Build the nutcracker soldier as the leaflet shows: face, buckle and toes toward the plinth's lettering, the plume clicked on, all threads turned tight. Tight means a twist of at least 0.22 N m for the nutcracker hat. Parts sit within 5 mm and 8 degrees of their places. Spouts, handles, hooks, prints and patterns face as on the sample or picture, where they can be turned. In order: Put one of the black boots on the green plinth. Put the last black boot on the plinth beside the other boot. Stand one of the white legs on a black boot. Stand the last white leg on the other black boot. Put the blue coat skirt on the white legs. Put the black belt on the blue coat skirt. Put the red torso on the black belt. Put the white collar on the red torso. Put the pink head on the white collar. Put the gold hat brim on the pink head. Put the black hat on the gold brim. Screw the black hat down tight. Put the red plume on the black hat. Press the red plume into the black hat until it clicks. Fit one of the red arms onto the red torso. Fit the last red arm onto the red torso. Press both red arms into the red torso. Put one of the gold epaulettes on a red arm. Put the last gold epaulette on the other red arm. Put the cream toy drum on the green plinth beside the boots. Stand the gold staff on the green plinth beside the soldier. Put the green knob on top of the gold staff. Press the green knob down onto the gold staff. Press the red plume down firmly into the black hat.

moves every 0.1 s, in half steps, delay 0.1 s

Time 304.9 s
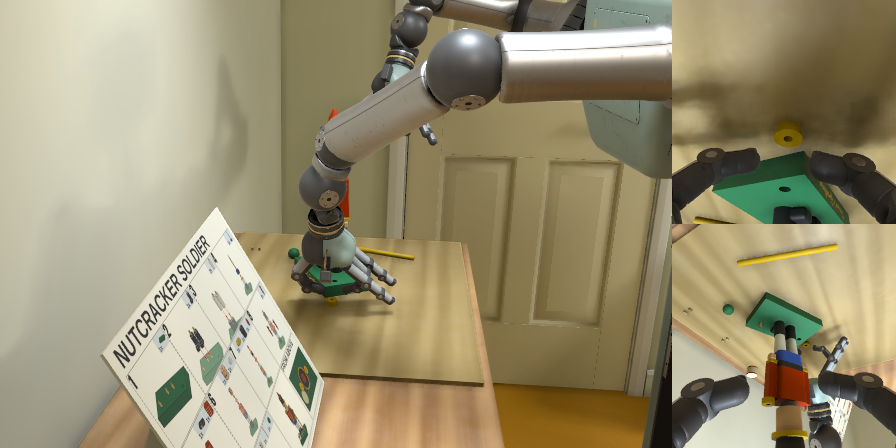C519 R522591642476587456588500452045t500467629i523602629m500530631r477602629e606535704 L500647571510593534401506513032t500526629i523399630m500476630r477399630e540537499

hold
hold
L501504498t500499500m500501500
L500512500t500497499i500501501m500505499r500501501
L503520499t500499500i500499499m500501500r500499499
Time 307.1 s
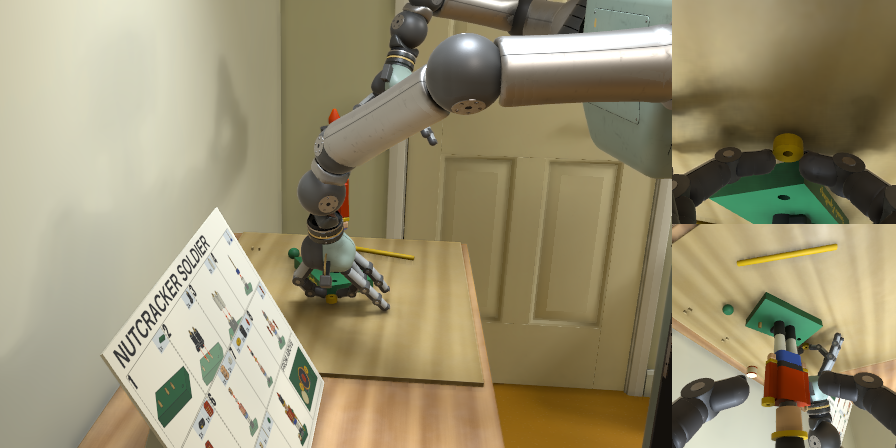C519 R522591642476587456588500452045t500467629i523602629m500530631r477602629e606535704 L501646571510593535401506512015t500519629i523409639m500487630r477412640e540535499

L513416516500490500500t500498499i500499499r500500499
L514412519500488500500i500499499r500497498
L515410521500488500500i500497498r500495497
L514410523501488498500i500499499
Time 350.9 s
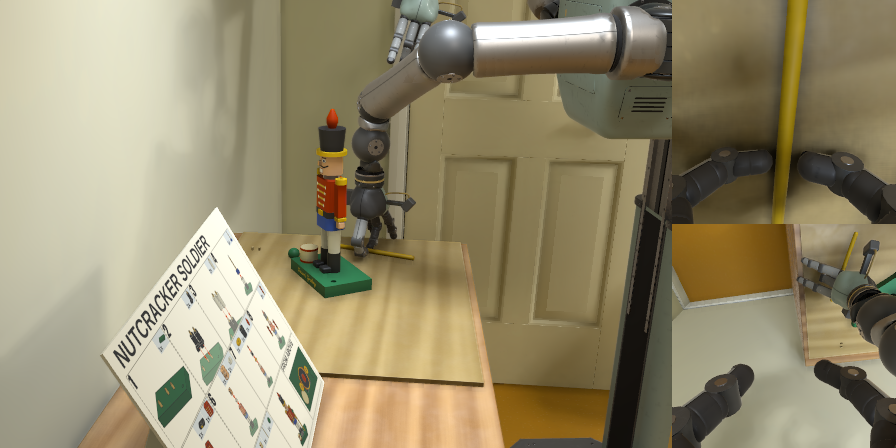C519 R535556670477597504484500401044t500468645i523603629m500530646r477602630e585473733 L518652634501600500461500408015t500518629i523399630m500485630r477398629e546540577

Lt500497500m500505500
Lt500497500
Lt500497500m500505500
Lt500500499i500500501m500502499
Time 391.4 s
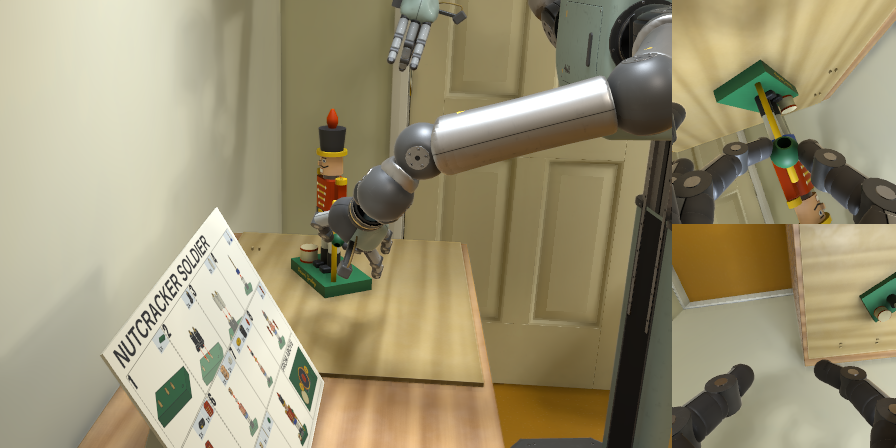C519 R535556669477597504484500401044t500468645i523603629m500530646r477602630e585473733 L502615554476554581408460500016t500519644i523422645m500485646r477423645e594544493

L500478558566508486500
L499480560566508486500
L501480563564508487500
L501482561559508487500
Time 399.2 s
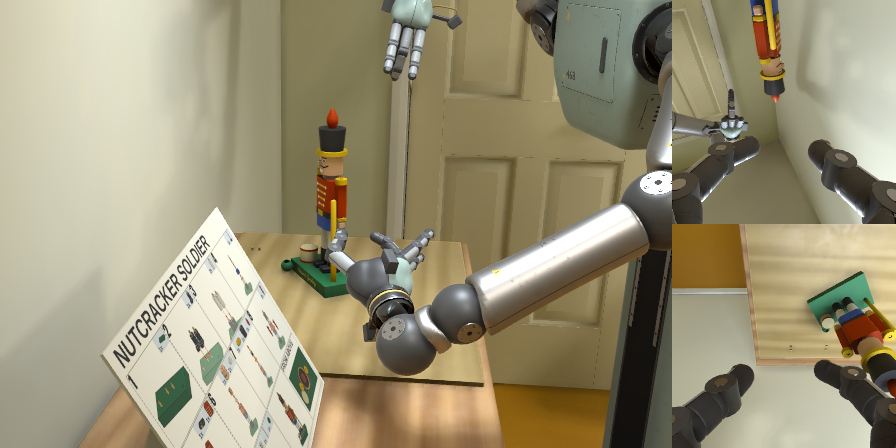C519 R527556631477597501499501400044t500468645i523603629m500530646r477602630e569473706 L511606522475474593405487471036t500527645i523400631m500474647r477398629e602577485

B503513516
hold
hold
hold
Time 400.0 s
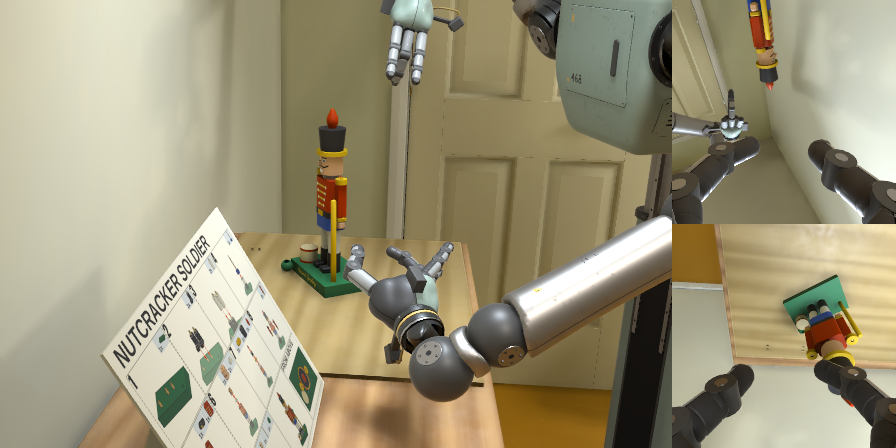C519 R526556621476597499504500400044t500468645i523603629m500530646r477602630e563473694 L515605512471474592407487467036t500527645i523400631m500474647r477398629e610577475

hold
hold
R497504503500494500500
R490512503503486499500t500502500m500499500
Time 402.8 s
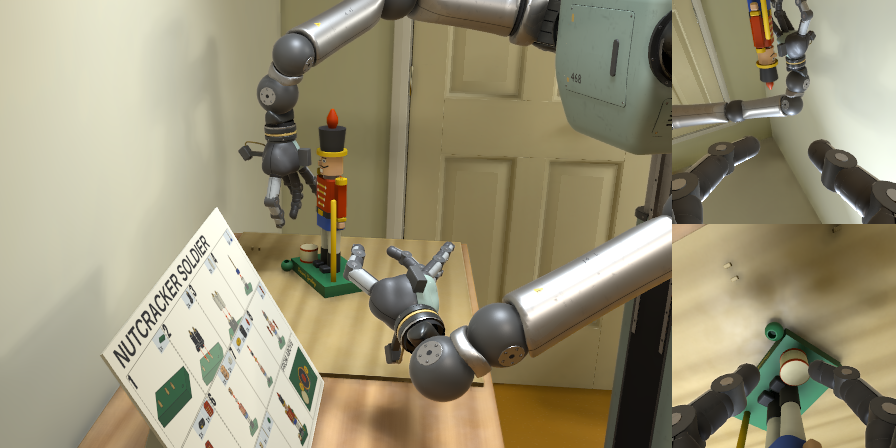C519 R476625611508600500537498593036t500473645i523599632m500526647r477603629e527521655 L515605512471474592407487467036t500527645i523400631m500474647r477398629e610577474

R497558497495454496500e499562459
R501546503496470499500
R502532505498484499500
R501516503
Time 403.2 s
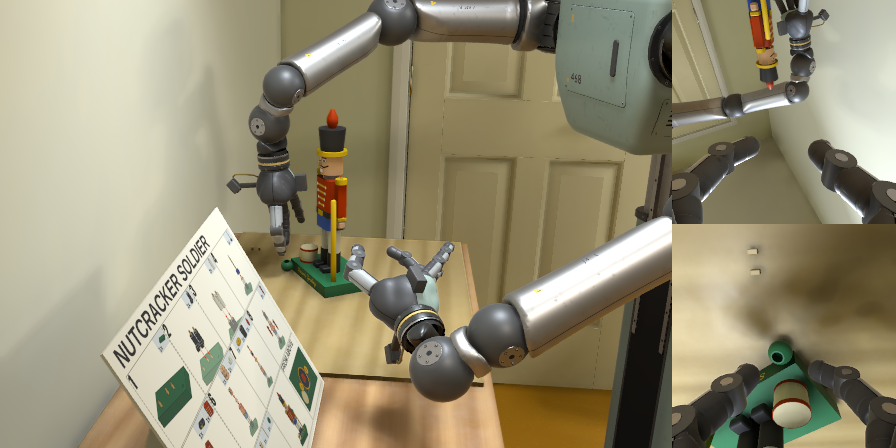C519 R475638610511599500507500600036t500473645i523599632m500526647r477603629e527534647 L515605512471474592407487467036t500527645i523400631m500474647r477398629e610577474

hold
hold
R503498503
hold
R503498503500498500500t500501500m500499500
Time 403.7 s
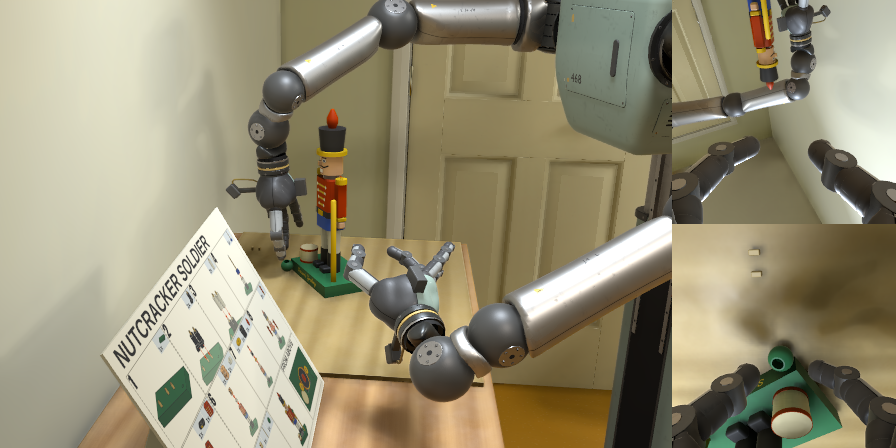C519 R475638610511599500507500600036t500473645i523599632m500526647r477603629e527535646 L515605512471474592407487467036t500527645i523400631m500474647r477398629e610577474

R506502502500494500500
R506506500500488500500
R506510500499482497500e505524478
R509512499499480497500e503528477
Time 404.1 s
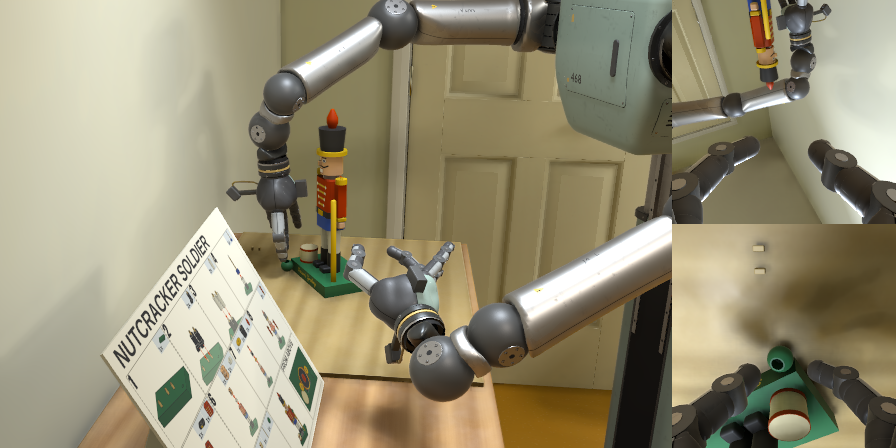C519 R475640610511599500500499600034t500473645i523599632m500525647r477603629e527535645 L515605512471474592407487467036t500527645i523400631m500474647r477398629e610577474

R511518500499484497500
R508522501
R507524503500498500500
R506520502t500502500i500504497m500498500
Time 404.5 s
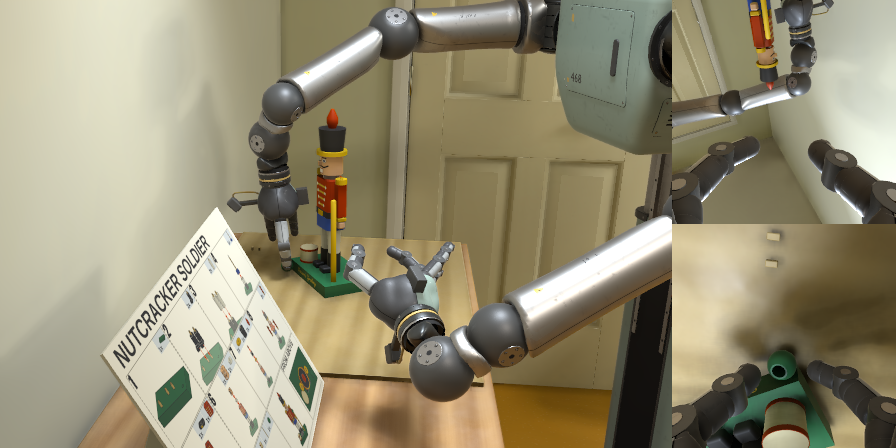C519 R476644609513599501491500600034t500474645i523599632m500525647r477603629e527539643 L515605512471474592407487467036t500527645i523400631m500474647r477398629e610577474

R506512502t500505500m500495500
R503504503t500509500m500491500
Rt500505500m500495500
Rt500505500m500495500
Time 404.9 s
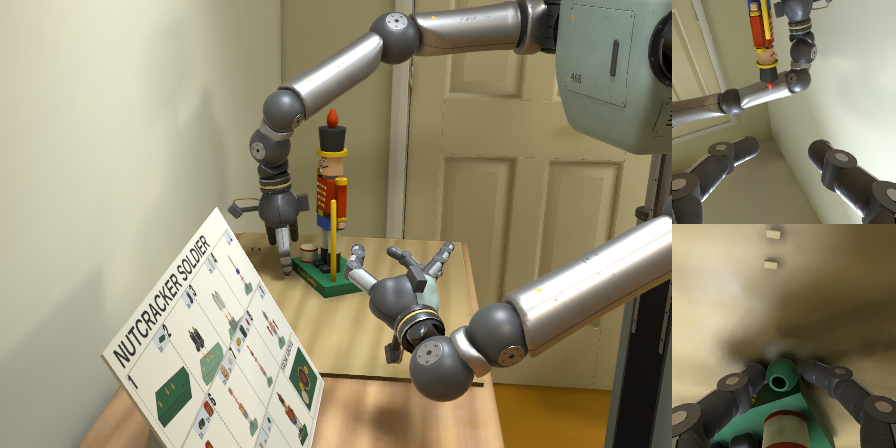C519 R476647609513599501491500600024t500478645i523602629m500520647r477603629e528541642 L515605512471474592407487467036t500527645i523400631m500474647r477398629e610577474

Rt500501500m500499500
Rt500506498i500498502m500491497r500498502
Rt500511496i500495505m500483493r500494505
Rt500514495i500494505m500478491
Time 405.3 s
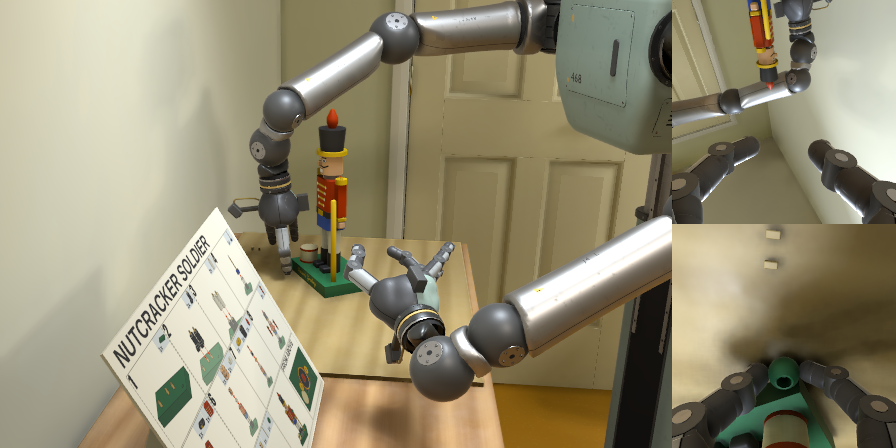C519 R476646609513599501491500600020t500480645i523602630m500518647r477602630e528541642 L515605512471474592407487467036t500527645i523400631m500474647r477398629e610577474

Ri500493505m500480492r500494505
Rt500514495i500494505r500494505
Ri500493505r500494505
Ri500493504r500493505
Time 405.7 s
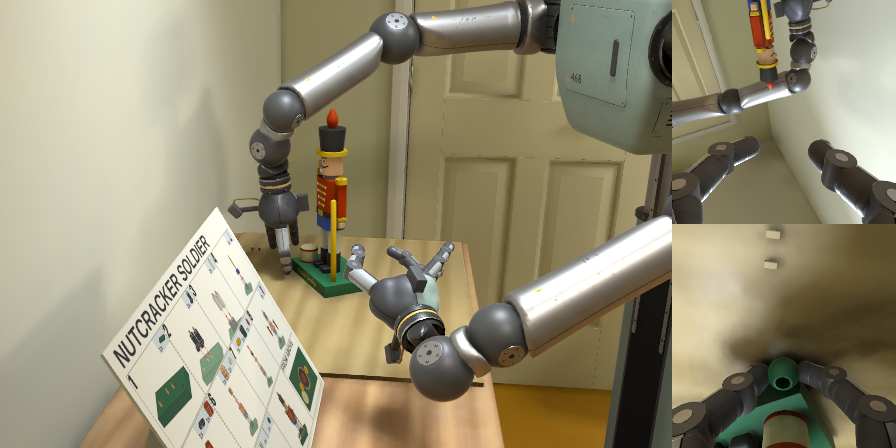C519 R476647609513599501491500600018t500481645i523595636m500517646r477595635e528541642 L515605512471474592407487467036t500527645i523400631m500474647r477398629e610577474

Ri500493504r500494504
Ri500493504m500480492
Ri500493504r500496502 L502498505
R503494503i500493504r500496502 L503498508498502499500
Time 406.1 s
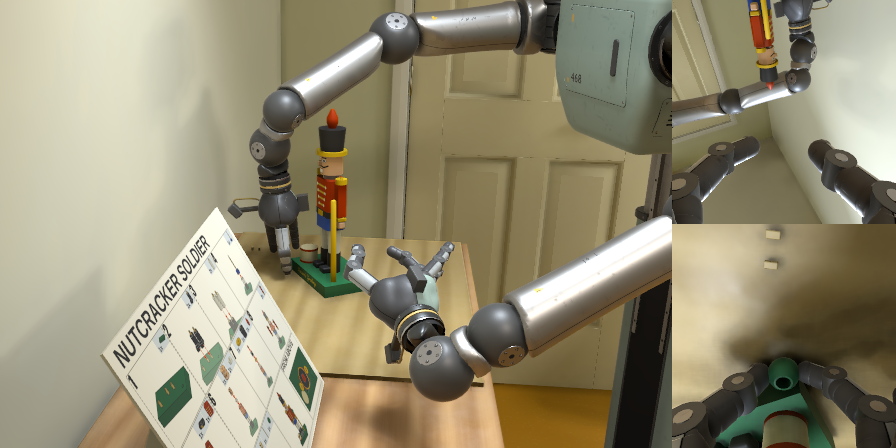C519 R476647609513599501491500600018t500481645i523586641m500517646r477588640e528541642 L515605512471474592407487467036t500527645i523400631m500474647r477398629e610577474

R500486504i500494503r500496502 L503498514497504497500
R496476505i500495502r500495503 L504498521494506493500
R491464507496502500500 L506498528493510491500
R487448510490504504500 L504498532491510490500
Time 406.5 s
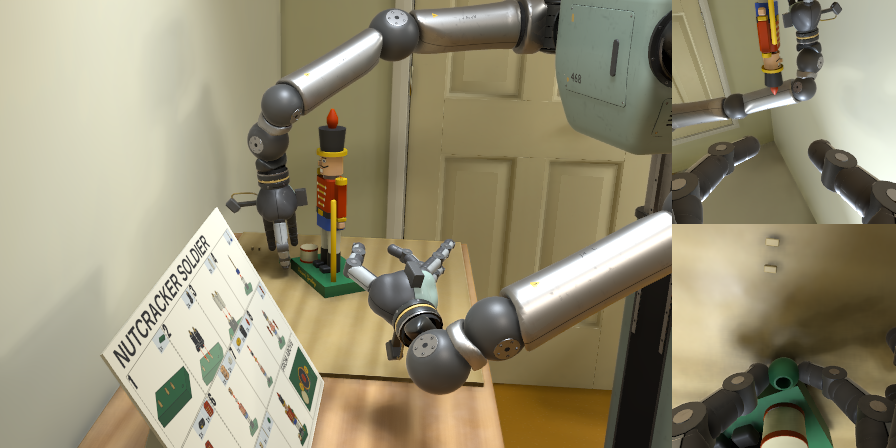C519 R475643609513599501491500600018t500481645i523579645m500517646r477583643e528540642 L516605515473478594405489471036t500527645i523400631m500474647r477398629e610576473

R489436517482510508500 L504500534491512490500
R493428523473514508500 L507500537491512490500
R508430527466518510500 L507498537491512490500
R527436530461520510500 L505500535492512488500
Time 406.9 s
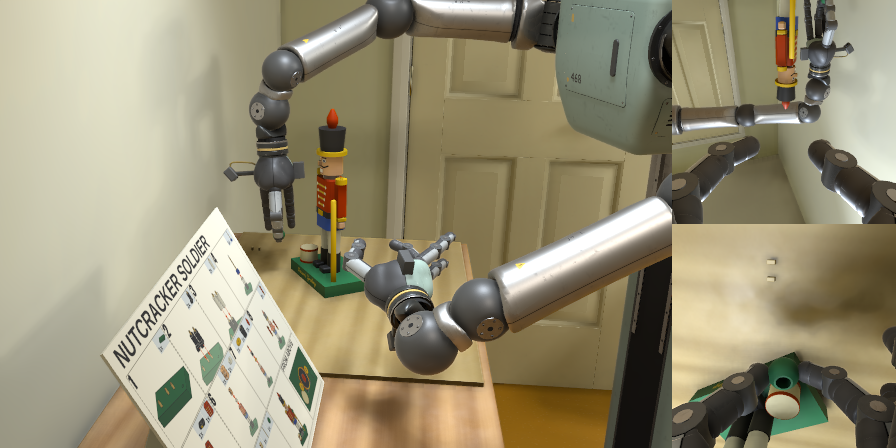C519 R472630612506599485499515599018t500481645i523578645m500517646r477581644e526531660 L516606522480485597402495479036t500527645i523400631m500474647r477398629e607571472

R549450533457520511500 L505500535492512488500
R570468535456520508500 L505500536492512488500
R583480534454520507500 L505500536491512490500
R587488531455518505500 L505500535493512491500
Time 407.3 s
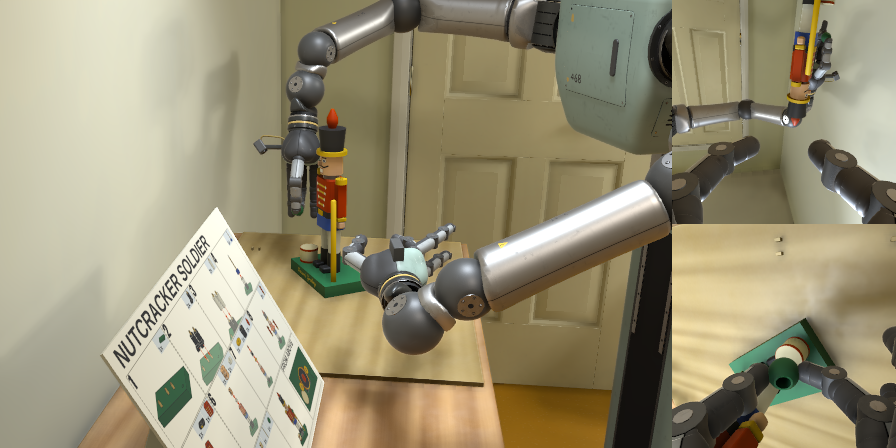C519 R484620618494589455511545589018t500481645i523578645m500517646r477581644e536531698 L517607530488492599401503489036t500527645i523400631m500474647r477398629e603567472

R589492530455516504500 L504500532494512489500
R590496528454516503500 L504500532494514489500
R589496519452516502500 L505500535494514489500
R584494506452514500500 L504502532493512491500
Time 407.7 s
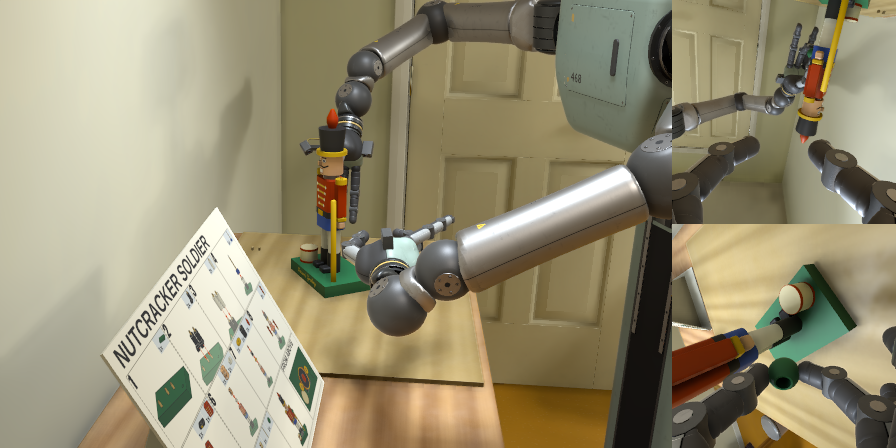C519 R504618624483566427520575563018t500481645i523578645m500517646r477581644e564541730 L518607538499498600401512499036t500527645i523400631m500474647r477398629e596563475

R579494486452512500500 L505502530494512489500
R568494465452510500500 L505502530494512489500
R557494445453510498500 L504502532494512489500
R544492429451510498500 L504502534494512489500
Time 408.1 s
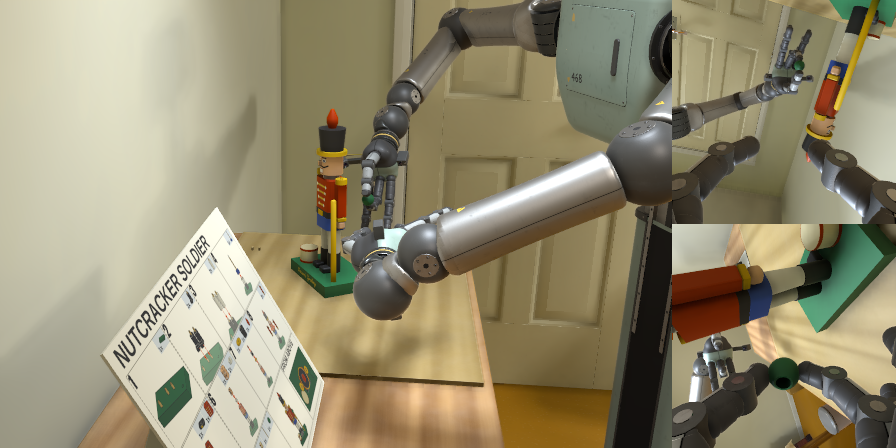C519 R517616619477542412524590536018t500481645i523578645m500517646r477581644e573544735 L519608544507502600402519506036t500527645i523400631m500474647r477398629e592561477

R533494423451508498500 L504500532496512490500
R526494420451506498500 L506502533496514490500
R522494418451504498500e446584437 L505502535496514490500
R518492417451502498500 L505502535496512490500
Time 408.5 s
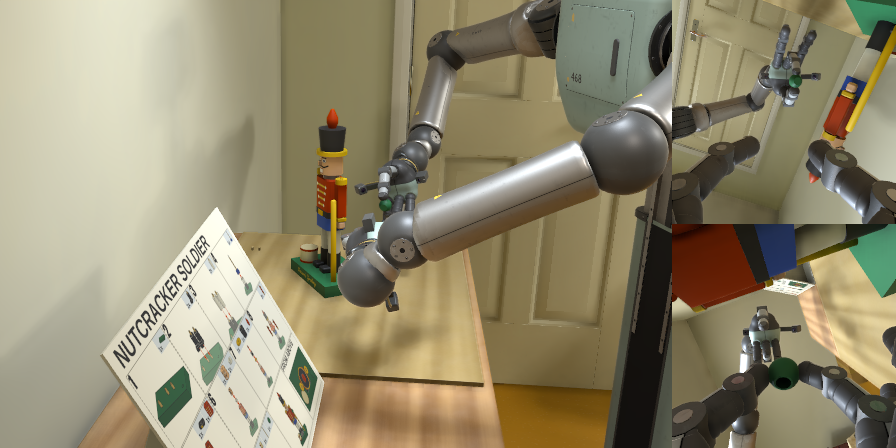C519 R524615602472509404528596501018t500481645i523578645m500517646r477581644e566557729 L520609551517504599405528515036t500527645i523400631m500474647r477398629e585559481

R514488417453502498500 L506500533496512488500
R508486421458502498500 L506500533496514488500
R502486432467502497500 L506502533496512490500
R496488447477500499500 L505500530495512491500
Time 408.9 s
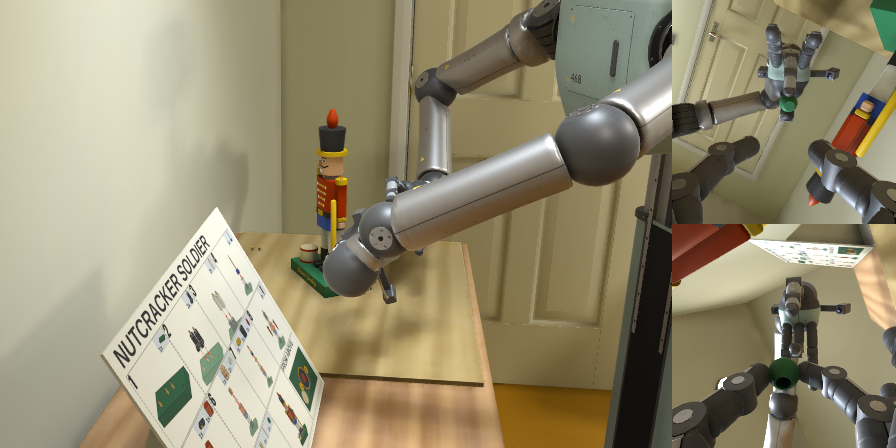C519 R526612585472479406530591470018t500481645i523578645m500517646r477581644e559577712 L520610558526505596410537523036t500527645i523400631m500474647r477398629e579558487

R495490464487500499500 L504500521497510492500
R495494481 L503500514498506495500
R499496491 L504498510
R501496496499500502500
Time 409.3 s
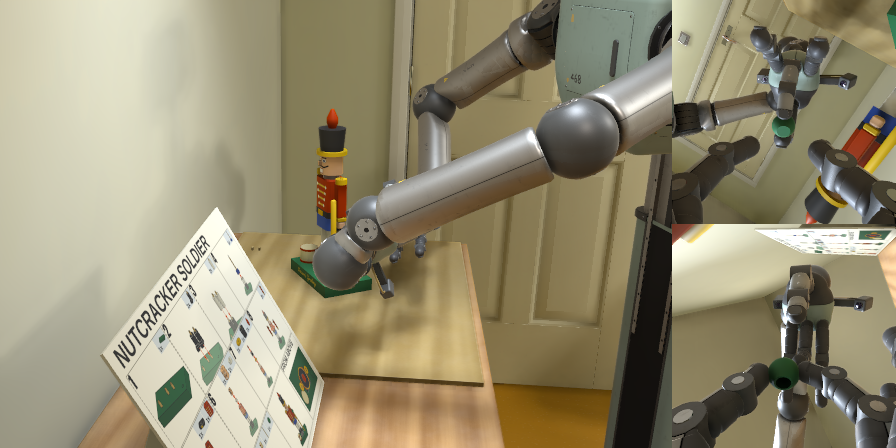C519 R525611578471471409531588463018t500481645i523578645m500517646r477581644e557585703 L521610562532505594413542527036t500527645i523400631m500474647r477398629e575557492

hold
hold
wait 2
L503498499
L503498497
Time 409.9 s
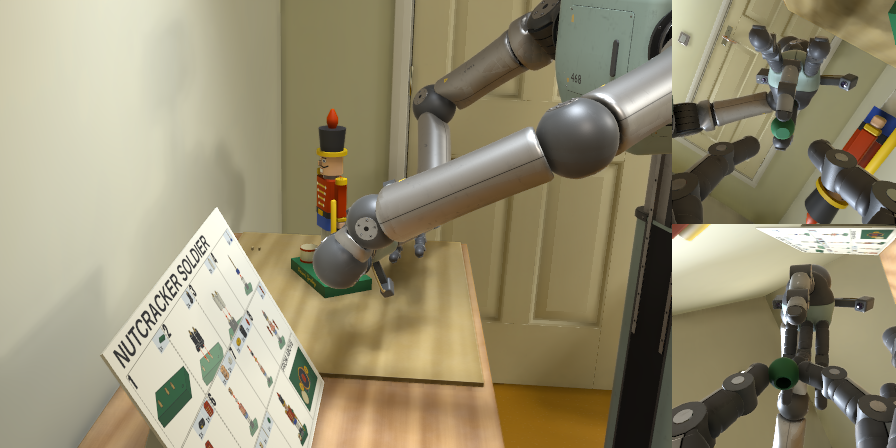C519 R525610578472471409530588463018t500481645i523578645m500517646r477581644e557585703 L521610563532505594413542527036t500527645i523400631m500474647r477398629e575557492

hold
hold
hold
L505498509
L508496516
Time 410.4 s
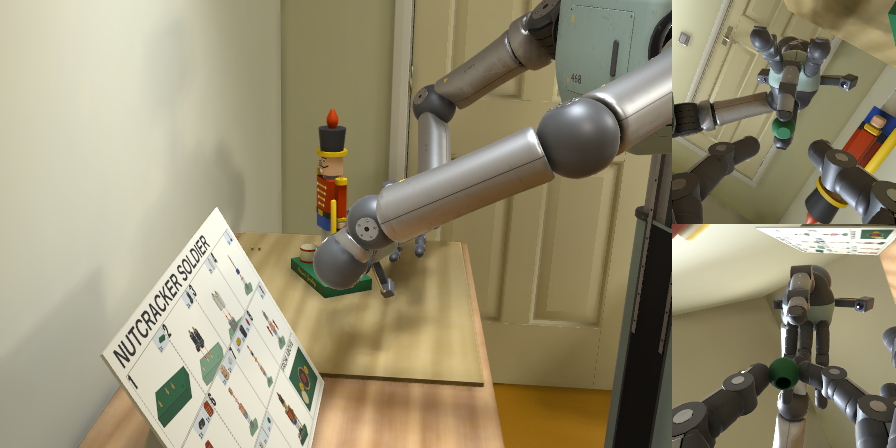C519 R525610578472471409530588463018t500481645i523578645m500517646r477581644e557585703 L521610562532505594413542527036t500527645i523400631m500474647r477398629e575557492

L511494526
L513494533
L514496534
L513498531t500498500i500498498m500502500
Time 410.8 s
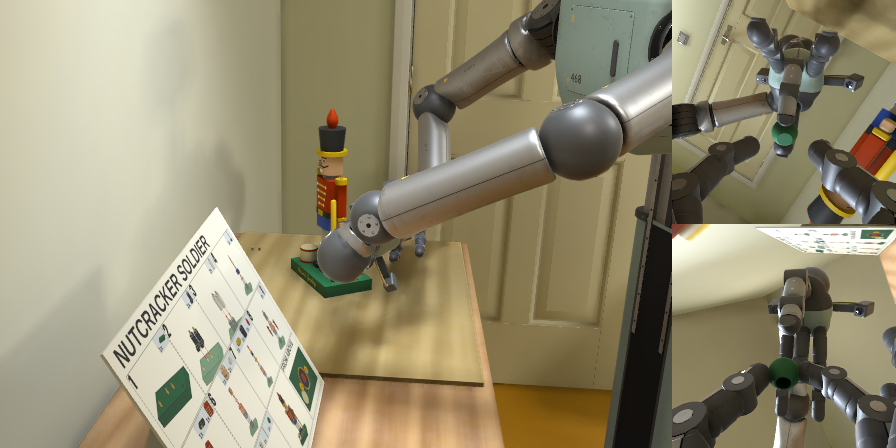C519 R525610578472471409530588463018t500481645i523578645m500517646r477581644e557585703 L523609568532506594413542527036t500527645i523400631m500474647r477398629e576557491

L511500526t500494500m500506500
L510500519t500491500m500509500
L506500511t500495500
Lt500495499i500498498m500507498r500501501
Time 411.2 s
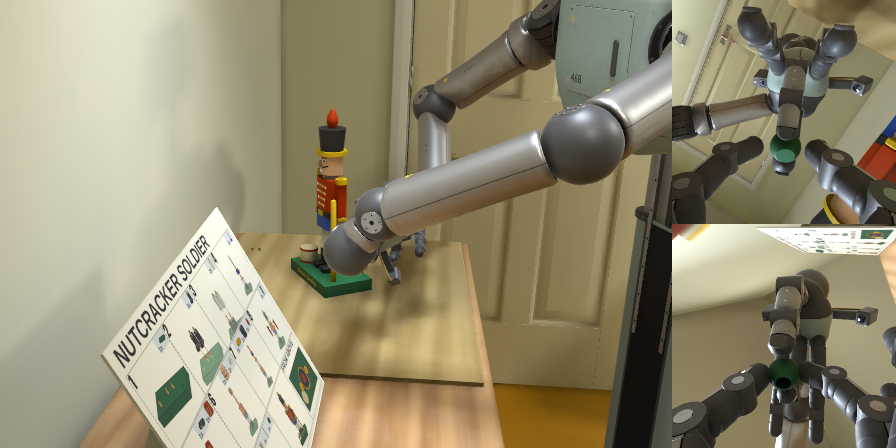C519 R525610578472471409530588463018t500481645i523578645m500517646r477581644e557585703 L525609573532506594413542527027t500524645i523400632m500478647r477398629e576558491

Lt500491497i500501500m500512495r500505504
Lt500486495i500504503m500518492r500506505
Li500506504m500518492r500506505
Lt500486495i500505503m500519493r500506505
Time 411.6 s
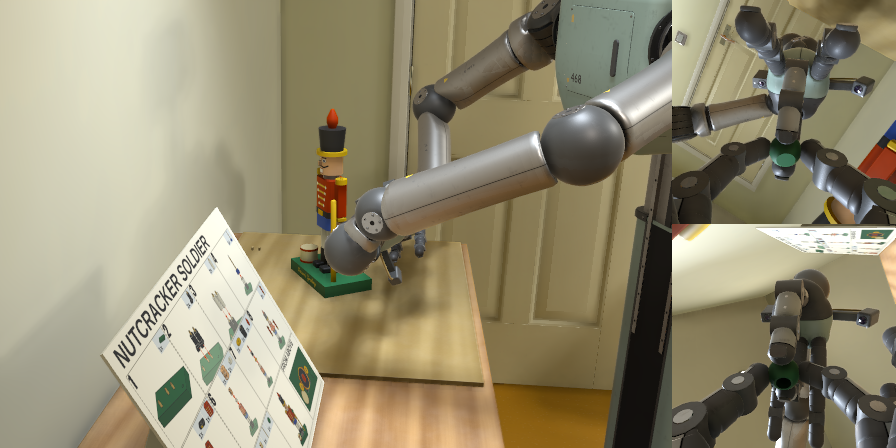C519 R525610578472471409530588463018t500481645i523578645m500517646r477581644e557585703 L525609574532506594413542527019t500520645i523404635m500484646r477401632e576559491

Li500503502r500506505
Lr500507505
Lr500506504
hold
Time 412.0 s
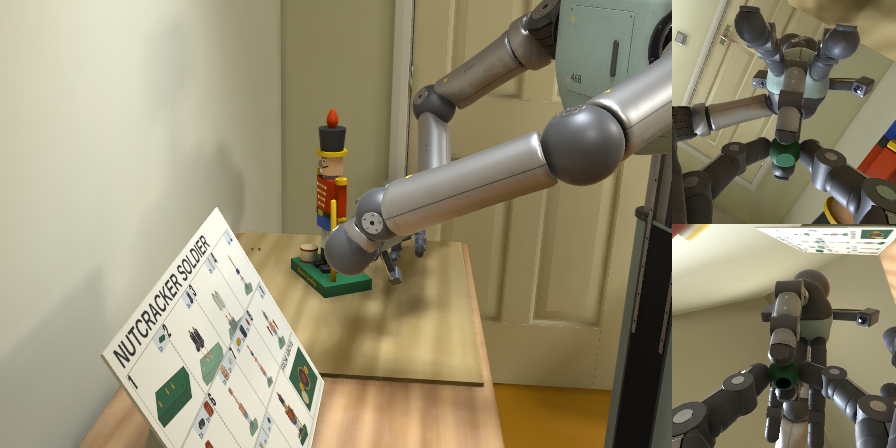C519 R525610577472471409530588463018t500481645i523578645m500517646r477581644e557585703 L525609574532506594413542527018t500519645i523413641m500484646r477408638e576559491

Li500498499m500519492r500504502
Lr500504502
Lr500504502
Lr500505503
Rt500511496m500485495
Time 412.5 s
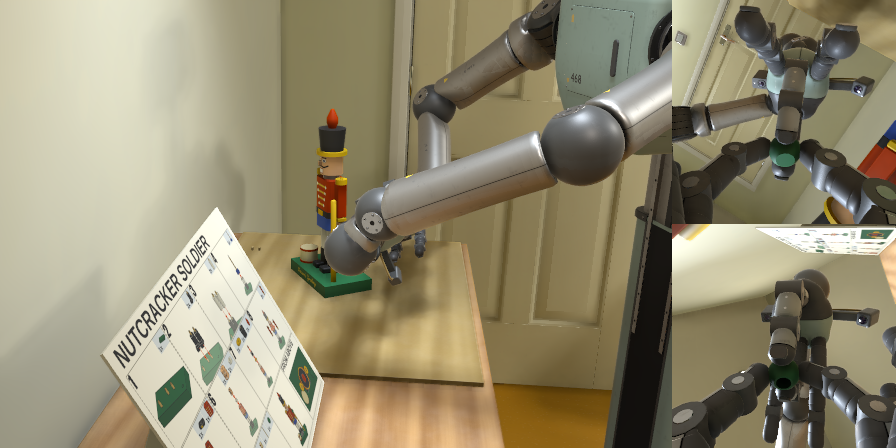C519 R525610578472471409530588463018t500481645i523578645m500517646r477581644e557585703 L525609574532506594413542527018t500519645i523412641m500484646r477415642e576559491

Rt500504499m500495499
Rt500499500m500501500
hold
Rt500499500
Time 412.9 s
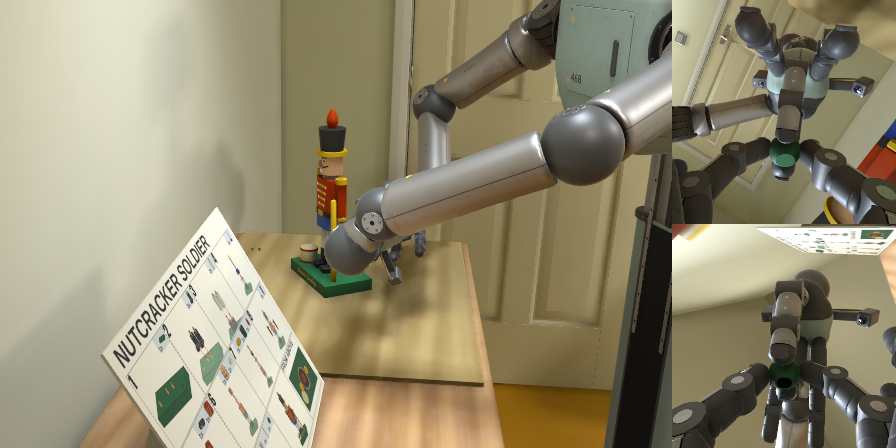C519 R525610578472471409530588463021t500480645i523578645m500519647r477581644e557585703 L525609574532506594413542527018t500519645i523411640m500484646r477419644e576559491

Rt500499500m500500499
Rt500497500m500502500
Rt500494500i500508496m500506500r500507496
Rt500494500i500514492r500512493
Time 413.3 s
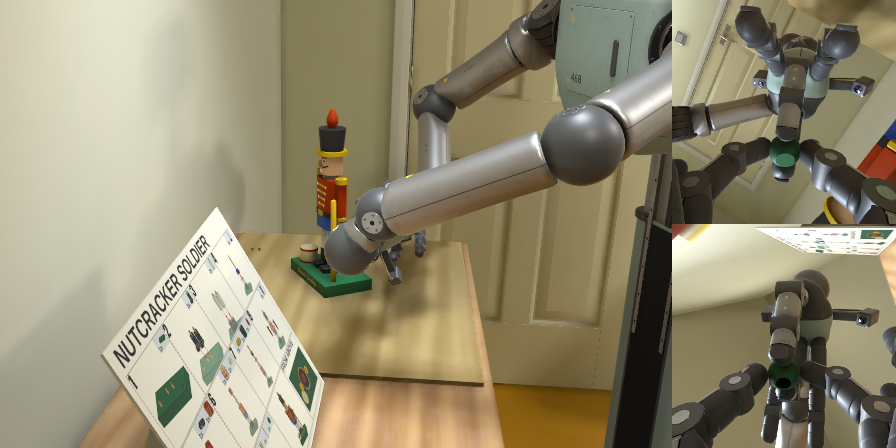C519 R525610578472471409530588463024t500478645i523578645m500520646r477581644e557585703 L525609574532506594413542527018t500519645i523411640m500484646r477419644e576559491

R502498501t500496500i500514492m500504500r500515490
Ri500513491r500513490
Ri500510493r500509493
Ri500508494
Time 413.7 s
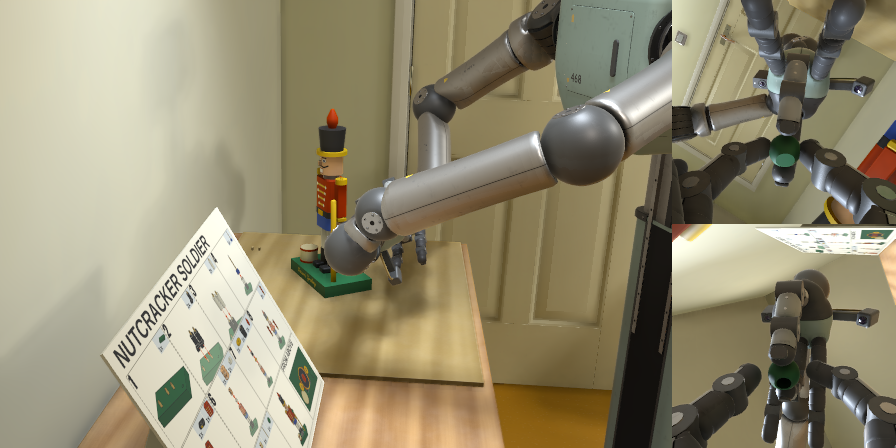C519 R525610578472471409530588463033t500474645i523593636m500524647r477594636e557585703 L525609574532506594413542527018t500519645i523411640m500484646r477419644e576559491

Rr500506495
Ri500504497
R504500501i500503498r500503497
R504500506i500503498 L503498499
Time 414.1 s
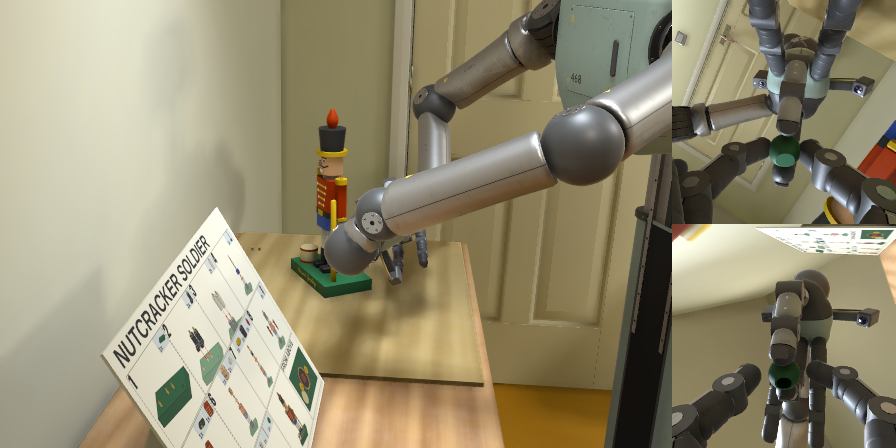C519 R525610578472471409530588463033t500474645i523600631m500524647r477600632e557585703 L525609574532506594413542527018t500519645i523411640m500484646r477419644e576559491

R507504516r500503497 L501498496
R509506525r500504496 L499496491
R514510536501500498500r500504496 L495496485497500501500
R516512545500500496500 L492494484493500501500
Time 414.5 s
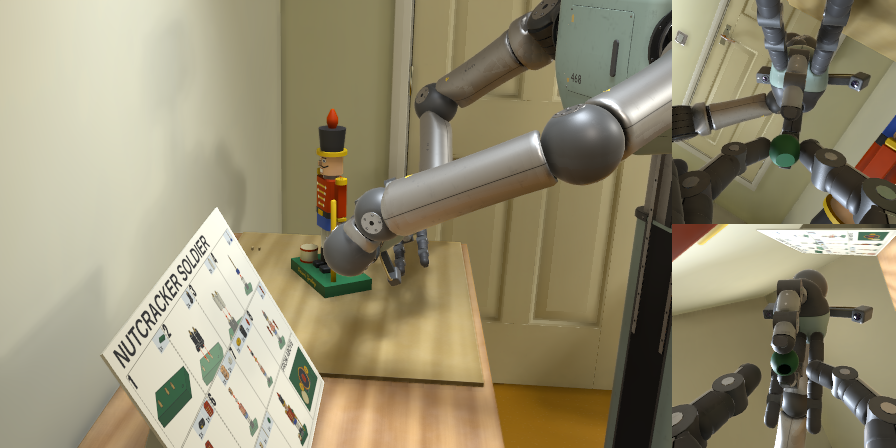C519 R526612582472471409530588463033t500474645i523602629m500524647r477600632e558585705 L524609572532506594413542527018t500519645i523411640m500484646r477419644e576558491

R514510545497498486500 L485488490483500506500
R511506537494496476500e513490522 L480484496472498510500
R507502526493496465500e510488519 L475480507462498515500
R504500521491496453500e513488520 L472480515454498518500
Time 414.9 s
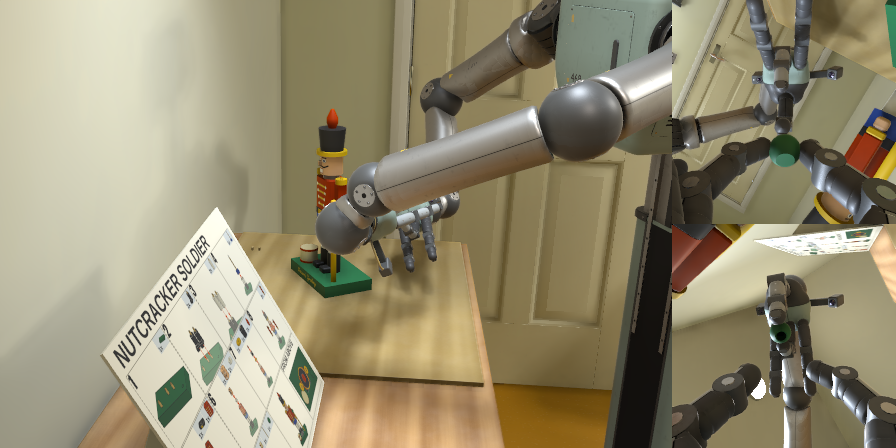C519 R528614591468474409547579461033t500474645i523602629m500524647r477600632e563582712 L519607571530527591410540518018t500519645i523411640m500484646r477419644e573546490

R503496519489498446500e515490521 L475478520452498517500
R501496518486498443500e513490520 L475478520449496518500
R500494515485498442500 L474476522449496518500
R500496515484500444500 L474478522449496518500
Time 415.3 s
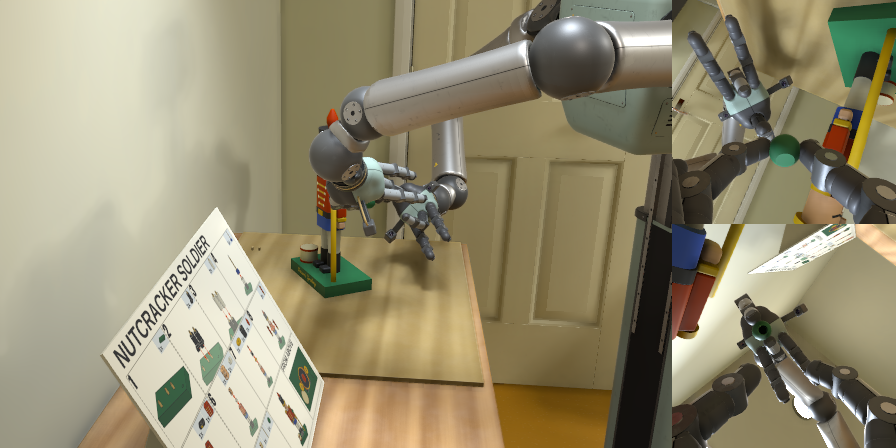C519 R528614595461479410572554456033t500474645i523602629m500524647r477600632e565580716 L514604574524558578406533505018t500519645i523411640m500484646r477419644e570533493

R500496515483502446500 L474480522449498518500
R501496513480502447500 L474480522449498518500
R501496513478502448500 L473478524451496519500
R500496515478504448500 L476480523451496519500
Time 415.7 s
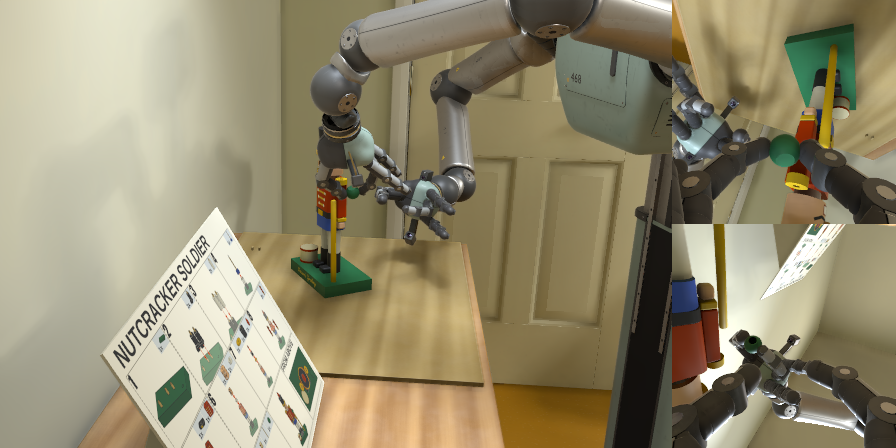C519 R528613598452485413586514450033t500474645i523602629m500524647r477600632e569578720 L507601578513585551402519493018t500519645i523411640m500484646r477419644e566515505

R501496513475504449500 L477484519456496519500
R501496513475506451500 L481484516461498517500
R502496512473506450500 L487488510472498510500
R501494513470506451500e506500502 L493492506483498506500
